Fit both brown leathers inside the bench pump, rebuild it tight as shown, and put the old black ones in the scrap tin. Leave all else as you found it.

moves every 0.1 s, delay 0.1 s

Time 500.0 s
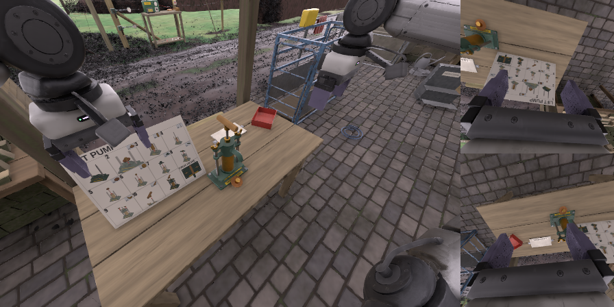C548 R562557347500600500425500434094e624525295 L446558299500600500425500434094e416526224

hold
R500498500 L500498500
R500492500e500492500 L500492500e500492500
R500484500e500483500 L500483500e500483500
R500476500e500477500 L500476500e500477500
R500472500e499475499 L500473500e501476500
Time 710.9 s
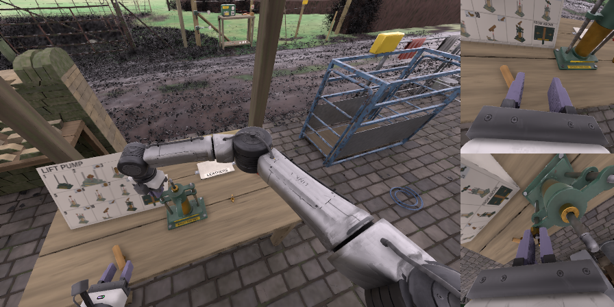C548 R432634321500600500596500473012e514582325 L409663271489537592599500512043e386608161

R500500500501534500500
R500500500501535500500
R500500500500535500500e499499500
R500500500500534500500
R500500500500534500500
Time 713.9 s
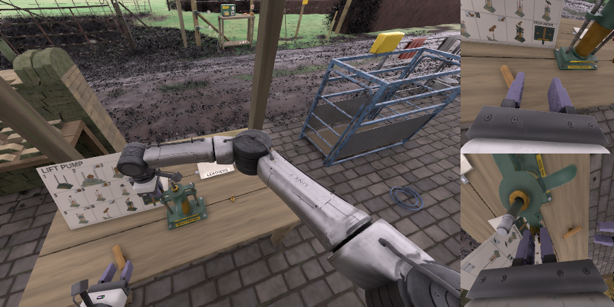C548 R431633321499600500514500401013e514584325 L409662271489537592599500512043e386608161

hold
R500500500500500500509
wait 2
R500500500500501500500
hold
R501490500500501499500
R501476500
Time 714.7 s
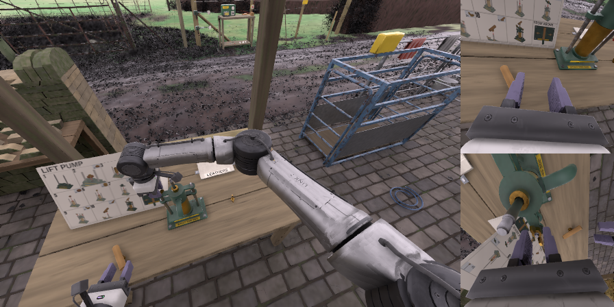C548 R432633321499600500514500401022e514584325 L409662271489537592599500512043e386608161

R508462503500494499500
R521457507500484499500
R538463512500477499500
R553477516500474500500e551487524
R561496519500474500500
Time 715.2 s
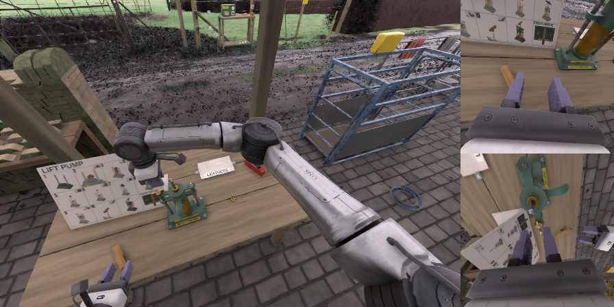C548 R440616324500600500532500405022e521576330 L409662271489537592599500512043e386608161

R563510519499474499500
R559525517499473499500
R554536516499473499500
R549546515500473500500
R545550513500473500500e545518501
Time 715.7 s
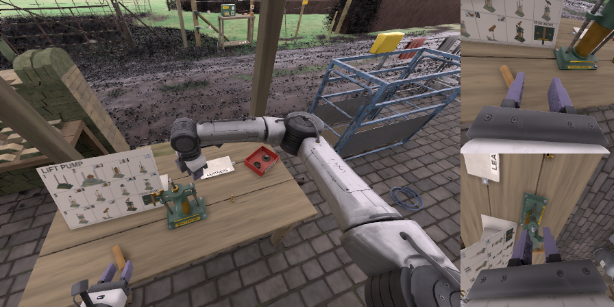C548 R470623333500600500572500431022e551580338 L409663271489537592599500512043e386608161

R541553512500473500500e539516499
R537554511500474499500
R535556510499474499500
R533557510499473500500
R529558509500474500500
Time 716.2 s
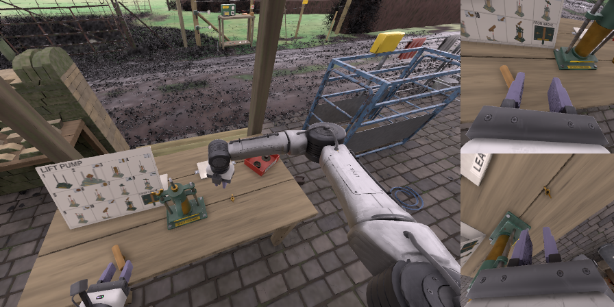C548 R491649339501600500596499472022e571589337 L409662271489537592599500512043e386607161

R524557507500475500500
R515545505500481500500
R507529502500488500500e500509497
R502514501501494501500e498502499
hold
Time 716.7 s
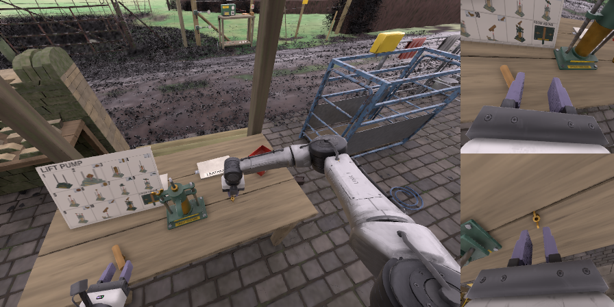C548 R502675342501600500600499509022e577598335 L409662271489538592599500512043e386607161

hold
R500499500500500500500
hold
R500500500500500500490
R500505500
R499511500
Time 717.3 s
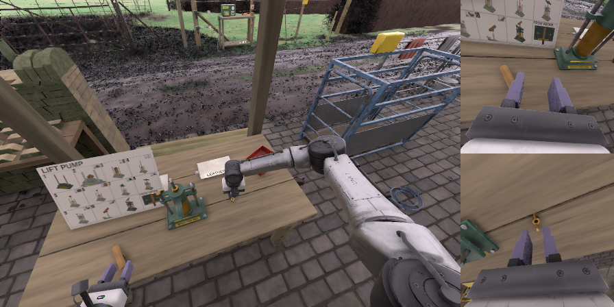C548 R502677342500600500599500511022e576598335 L409663271489537592599500512043e386608161

R499515500
R499515500
R499516500
R499516500
R500515501
